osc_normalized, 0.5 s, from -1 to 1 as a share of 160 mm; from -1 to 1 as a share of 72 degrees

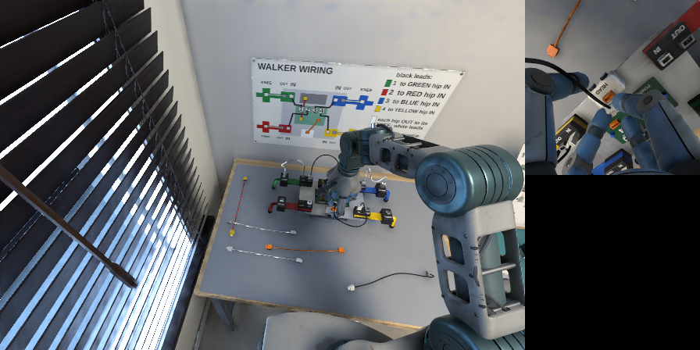R 542 28 122, 1 0 -100, 100 5 1, 59, tips 0 -50 158, 13 0 159, 0 28 157, -15 0 160. Base. Camera 17 178 805, 65 13 -75, 19 -98 0

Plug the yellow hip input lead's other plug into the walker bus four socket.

[-0.005, 0.001, -0.113, 0.005, 0.008, 0.000, 0.26, 0.000, 0.000, 0.000, 0.000, 0.000, 0.000, 0.000, 0.000, 0.000, 0.000, 0.000, 0.000, 0.000, 0.000, 0.000]
